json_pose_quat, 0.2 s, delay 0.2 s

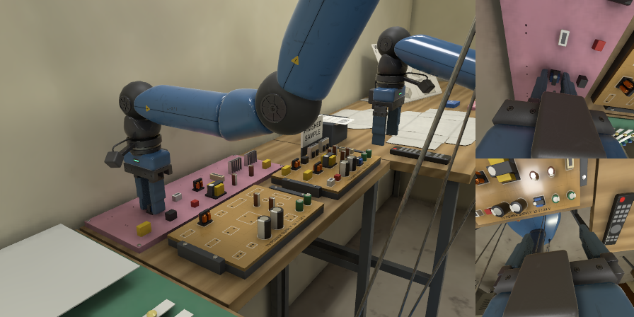R 231 -250 93, 0 0 -100, 0 -100 0, 94. L 548 252 18, 0 0 -100, -100 0 0, 29. Camera -67 723 382, 59 -74 -34, -79 -61 -4
{"right": {"position": [0.231, -0.250, 0.093], "rotation": [0.000, 1.000, 0.000, 0.000], "gripper": 0.094}, "left": {"position": [0.548, 0.252, 0.018], "rotation": [0.001, 0.707, -0.707, 0.000], "gripper": 0.029}}

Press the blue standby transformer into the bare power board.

{"right": {"position": [0.230, -0.250, 0.093]}, "left": {"rotation": [0.001, 0.707, -0.707, 0.001], "gripper": 0.011}}
